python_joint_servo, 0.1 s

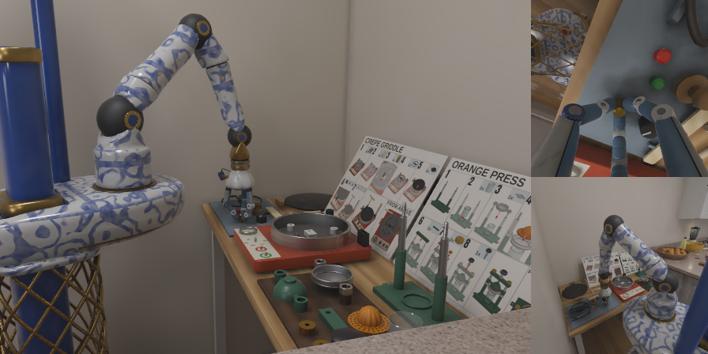R joints -13 42 -13 124 28 17 -2, 428 7 33, 0 -1 -100, 93 -37 0, 13, tips 0 -14 146, 12 7 146, -13 7 147. Torso joints 577. Base. Camera -349 -1110 462, 60 77 -22, 79 -62 0
arm.servo_j([-0.229, 0.732, -0.228, 2.161, 0.493, 0.298, -0.036])
arm.gripper.move(0.013)
arm.move_thumb(0.000, -0.014, 0.146)
arm.move_index(0.012, 0.007, 0.146)
arm.move_middle(-0.013, 0.007, 0.147)
torso.move(0.577)
base.move(0.000, 0.000, 0.000)

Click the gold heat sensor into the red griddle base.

arm.servo_j([-0.229, 0.731, -0.228, 2.162, 0.494, 0.297, -0.037])
arm.gripper.move(0.000)
arm.move_thumb(0.000, 0.001, 0.138)
arm.move_index(-0.008, -0.004, 0.133)
arm.move_middle(0.007, -0.004, 0.133)
